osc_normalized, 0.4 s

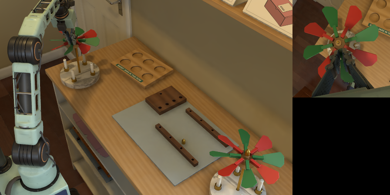R 420 455 1098, 22 25 -94, 75 -66 0, 9. Base. Camera -91 -937 2019, 41 62 -67, 83 -56 -2

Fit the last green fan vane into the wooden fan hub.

[-0.044, -0.009, -0.004, 0.030, -0.020, -0.196, 1.00, 0.000, 0.000, 0.000]
